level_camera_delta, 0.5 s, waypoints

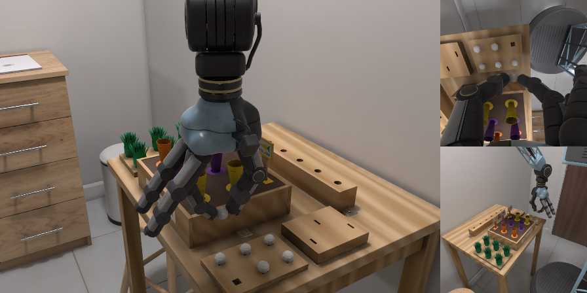R 1 347 544, 1 100 0, -94 1 -35, 14, tips 0 -20 176, 30 114 166, 0 17 178, -30 117 164. Camera 472, 0 42 91, 100 0 0

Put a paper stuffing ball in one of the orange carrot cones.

R450461608500500500486t500504499i500500500m500494499r500494504
